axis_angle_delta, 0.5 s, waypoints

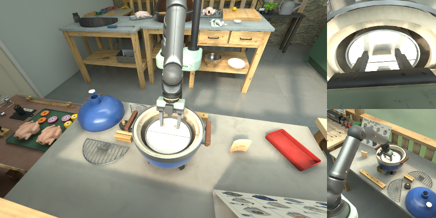R 683 130 143, 26 0 -97, -1 100 0, 64. Base. Camera 1109 231 644, -70 -21 -68, -25 97 -4

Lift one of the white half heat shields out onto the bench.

position: 0.0 0.0 0.0; rotation: 0.68 0.06 -0.73 0.7; gripper: 3.4
